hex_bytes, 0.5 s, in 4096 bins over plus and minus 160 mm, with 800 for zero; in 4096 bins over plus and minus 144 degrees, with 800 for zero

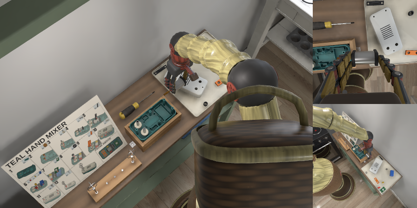R 80 1231 654, 0 100 2, 78 -1 62, 65. Base. Camera 1439, -1 91 41, 100 1 0

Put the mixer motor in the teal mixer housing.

7032748B28047FE7E7902800800800
